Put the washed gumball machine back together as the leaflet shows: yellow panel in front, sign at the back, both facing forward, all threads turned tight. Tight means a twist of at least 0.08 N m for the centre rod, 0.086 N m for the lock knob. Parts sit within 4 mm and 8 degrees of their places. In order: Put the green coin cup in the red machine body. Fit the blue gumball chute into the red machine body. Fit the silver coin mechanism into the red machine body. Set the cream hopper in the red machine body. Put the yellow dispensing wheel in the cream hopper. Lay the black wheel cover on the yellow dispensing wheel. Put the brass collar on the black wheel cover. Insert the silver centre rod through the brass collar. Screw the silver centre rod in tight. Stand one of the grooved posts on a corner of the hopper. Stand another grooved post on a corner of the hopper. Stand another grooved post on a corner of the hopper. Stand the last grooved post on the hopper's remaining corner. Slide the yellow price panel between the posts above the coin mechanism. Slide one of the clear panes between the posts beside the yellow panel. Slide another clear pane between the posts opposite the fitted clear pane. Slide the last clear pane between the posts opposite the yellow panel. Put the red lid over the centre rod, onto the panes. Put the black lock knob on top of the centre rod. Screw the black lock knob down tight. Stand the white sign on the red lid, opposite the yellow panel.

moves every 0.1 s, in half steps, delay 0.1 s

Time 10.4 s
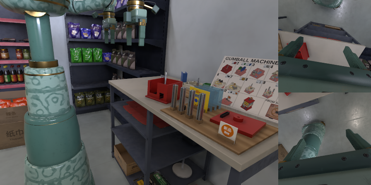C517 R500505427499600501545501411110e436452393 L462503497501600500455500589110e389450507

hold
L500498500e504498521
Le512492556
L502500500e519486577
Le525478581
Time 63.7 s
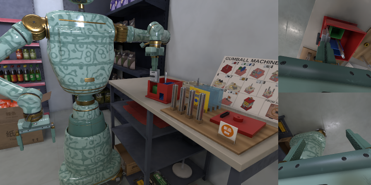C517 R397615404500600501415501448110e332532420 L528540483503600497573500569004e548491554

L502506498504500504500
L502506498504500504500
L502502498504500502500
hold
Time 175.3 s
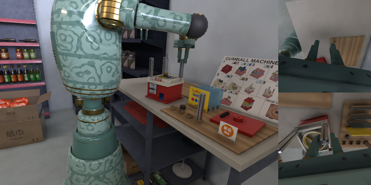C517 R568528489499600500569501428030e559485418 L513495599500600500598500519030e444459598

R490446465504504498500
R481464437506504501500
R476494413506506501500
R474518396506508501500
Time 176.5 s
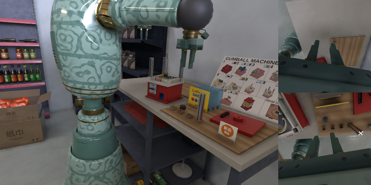C517 R562529437501600505559504420030e540482365 L513495599500600500598500519030e444459598

R526530392496508502500
R528532401496508502500
R524534412496506502500
R519534436496506502500
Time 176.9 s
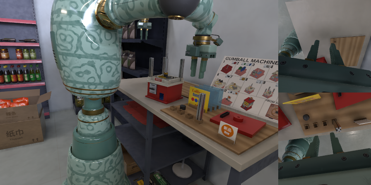C517 R567536414500600502554502416030e527476353 L513495599500600500598500519030e444459598

R513532461498504500500
R506524481
hold
hold
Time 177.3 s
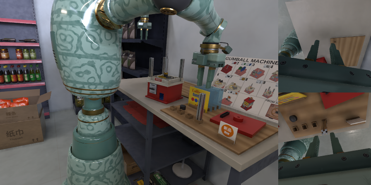C517 R571543404499600501552501415030e523474350 L513495599500600500598500519030e444459598

hold
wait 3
R498498502
hold
hold
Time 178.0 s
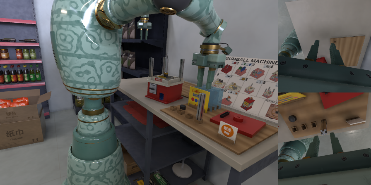C517 R570543404499600500552501415030e523474350 L513495599500600500598500519030e444459598

R500500500
R500502500500502500506
R500518500
R500534500
R500544502
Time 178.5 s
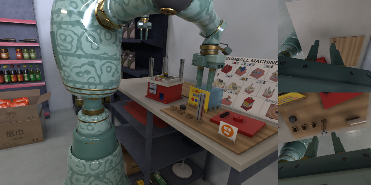C517 R570545405499600501551501414036e524475351 L513495599500600500598500519030e444459598

R500546500
R500538500
R500526500
R500512500
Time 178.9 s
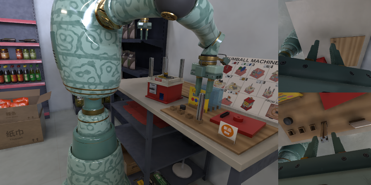C517 R571554405499600500552501414036e526477352 L513495599500600500598500519030e444459598

hold
hold
R498498500500498500464
hold
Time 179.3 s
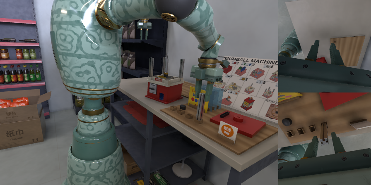C517 R571555405499600500552501414036e526478352 L513495599500600500598500519030e444459598

hold
hold
R500496500
R500478496
R500458498498500498500
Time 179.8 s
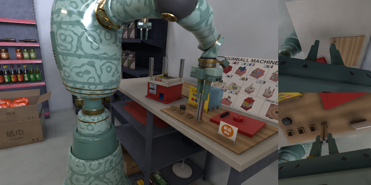C517 R571555405499600500552501415017e526478352 L513495599500600500598500519030e444459598

R492448519498498498500
R480448548498496500500
R472450571500494502500
R466454585500492502500
